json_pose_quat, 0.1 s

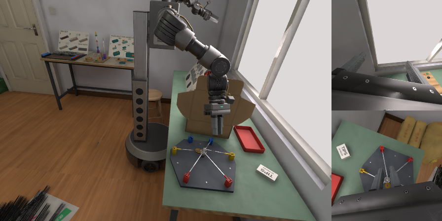R 314 -782 961, 10 -50 -86, -87 -47 17, 18. L 508 349 1338, 93 -17 -34, -25 -95 -21, 110. Base. Camera 66 -1347 1395, 3 85 -52, 100 1 7
{"right": {"position": [0.314, -0.782, 0.961], "rotation": [0.198, 0.840, -0.476, 0.171], "gripper": 0.018}, "left": {"position": [0.508, 0.349, 1.338], "rotation": [0.011, -0.801, 0.163, -0.576], "gripper": 0.110}, "base": [0.000, 0.000, 0.000]}

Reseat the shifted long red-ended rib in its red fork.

{"right": {"position": [0.314, -0.791, 0.908], "rotation": [0.173, 0.823, -0.489, 0.234]}, "left": {"position": [0.507, 0.349, 1.338]}}
